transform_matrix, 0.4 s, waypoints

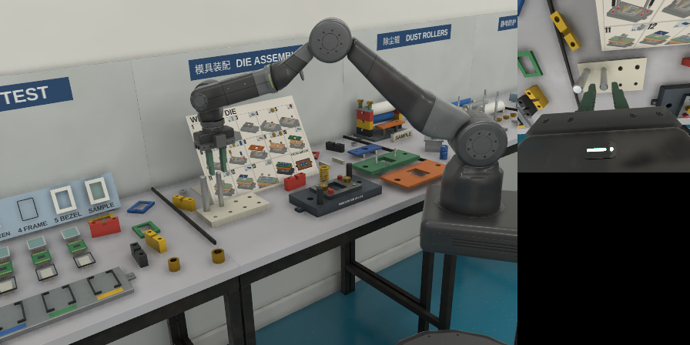R 748 85 140, 0 0 -100, -58 -81 0, 29. Base. Camera 127 1200 600, 38 -86 -35, -92 -38 -7
matrix: 0.814 -0.581 -0.005 0.748 -0.581 -0.814 0.003 0.085 -0.005 0.001 -1.000 0.140; gripper: 0.029
base: 0.000 0.000 0.000

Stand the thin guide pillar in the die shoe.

matrix: 0.814 -0.581 -0.001 0.748 -0.581 -0.814 0.004 0.085 -0.003 -0.003 -1.000 0.067
